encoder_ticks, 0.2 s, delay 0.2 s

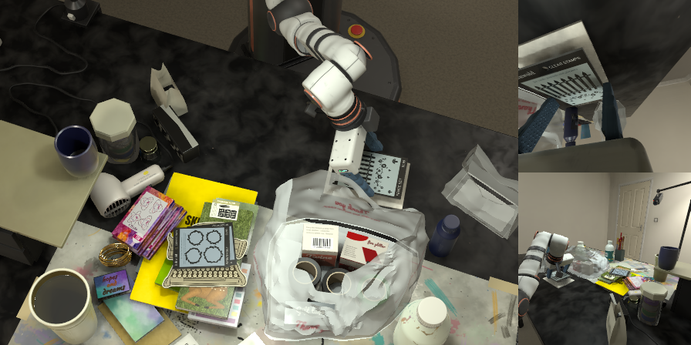R joints 27 3 100 28 -106 -40, 518 -151 43, 30 40 -87, -79 61 1, 87. Torso joints 662. Camera 1142 -667 1469, -42 19 -89, 42 91 -1
2355,2084,3182,2362,846,1587,87,662

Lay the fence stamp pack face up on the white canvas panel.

2333,2083,3159,2354,887,1568,81,662
